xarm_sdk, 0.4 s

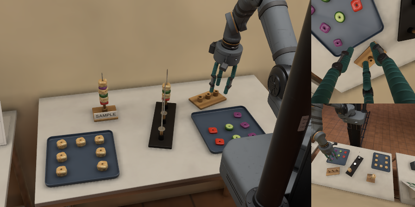R 647 -28 143, 11 5 -99, -22 97 2, 50. Base. Camera -481 524 939, 79 -20 -58, -23 -97 2
arm.set_servo_cartesian([647.5, -28.4, 143.2, 178.8, 6.6, -167.3])
arm.set_gripper_position(332)
base.move(0.0, 0.0, 0.0)

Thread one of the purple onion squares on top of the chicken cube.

arm.set_servo_cartesian([619.5, -99.8, 82.0, 179.4, 6.4, -166.3])
arm.set_gripper_position(352)
base.move(-0.1, 0.0, 0.0)
